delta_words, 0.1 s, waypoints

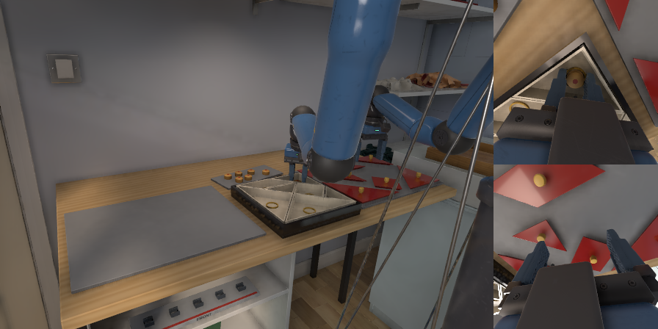R 461 352 1116, 0 100 0, 96 0 28, 94. L 187 404 1002, 4 99 16, 97 0 -26, 30. Base. Camera 438, 1 33 94, 100 -3 0

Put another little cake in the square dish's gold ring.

R up 1 near 1 L left 4 up 29 away 4 ccw 1 B500500500
